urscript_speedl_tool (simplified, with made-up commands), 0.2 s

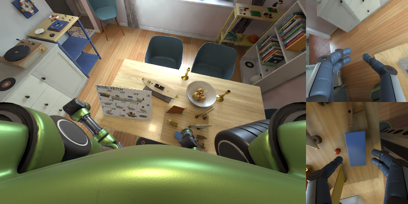R 243 879 85, 0 100 0, -43 0 -90, 69, tips 0 -44 146, 12 43 146, -12 43 147. L -552 726 228, -69 72 -9, 52 58 63, 27, tips 0 22 146, 12 -21 147, -12 -21 147. Base. Head 0 66. Camera 1732, 0 91 41, 100 0 0

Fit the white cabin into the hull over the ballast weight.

right: speedl(in_tool([0.003, 0.001, 0.017, 0.00, 0.00, 0.00]), a=5)
right: rq_move(113)
right: set_thumb([0.000, 0.000, 0.000])
right: set_index([0.000, 0.000, 0.000])
right: set_middle([0.000, 0.000, 0.000])
left: speedl(in_tool([0.000, 0.000, 0.000, 0.00, 0.00, 0.00]), a=5)
left: rq_move(200)
left: set_thumb([0.000, 0.000, 0.000])
left: set_index([0.000, 0.000, 0.000])
left: set_middle([0.000, 0.000, 0.000])
set_base([0.000, 0.000, 0.00])
set_head([0.00, 0.00])
